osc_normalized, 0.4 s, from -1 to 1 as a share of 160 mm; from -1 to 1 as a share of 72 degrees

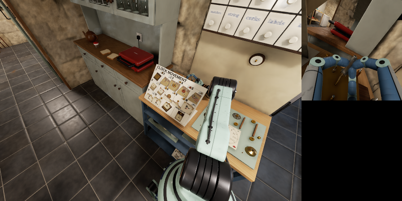R 435 -563 937, 99 10 4, 10 -100 2, 7, tips 0 -16 132, 7 6 131, -7 6 130. Base. Camera 32 160 1529, 51 -42 -75, -64 -77 0

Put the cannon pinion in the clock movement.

[0.001, 0.000, -0.050, -0.007, 0.082, 0.000, 1.00, 0.000, -0.012, 0.011, 0.016, 0.009, 0.015, -0.014, 0.013, 0.012, 0.000, 0.000, 0.000]
